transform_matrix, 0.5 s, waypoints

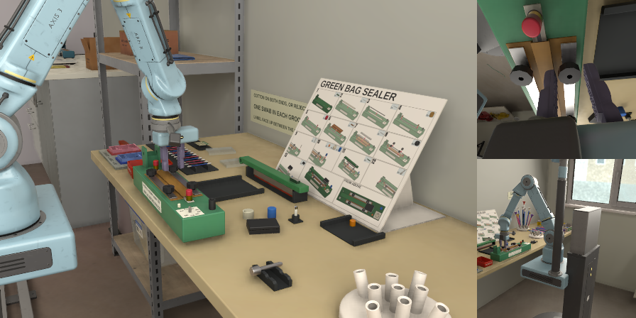R 431 76 82, 0 0 -100, 100 10 0, 30. Base. Camera 79 -977 417, 44 85 -28, 89 -46 0
matrix: -0.100 0.995 0.003 0.431 0.995 0.100 -0.003 0.076 -0.003 0.003 -1.000 0.082; gripper: 0.030
base: 0.000 0.000 0.000

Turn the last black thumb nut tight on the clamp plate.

matrix: -0.952 0.307 -0.003 0.441 0.307 0.952 -0.003 0.064 0.002 -0.004 -1.000 0.082
base: 0.000 0.001 0.000
